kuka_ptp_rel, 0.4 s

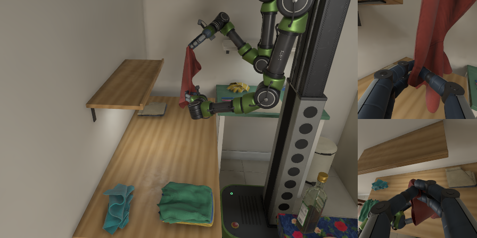R joints 27 -11 143 77 -98 81, 459 -201 502, 75 29 -59, 13 -94 -30, 0, tips 0 -6 145, 12 4 147, -12 5 146. L joints -17 0 73 88 -83 -14, 466 -110 254, 49 -87 -9, -87 -49 0, 0, tips 0 9 146, 12 -6 147, -12 -5 148. Torso joints 845. Base. Camera 395 1255 891, 8 -86 -51, -100 -9 -1

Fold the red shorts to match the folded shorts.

; hold
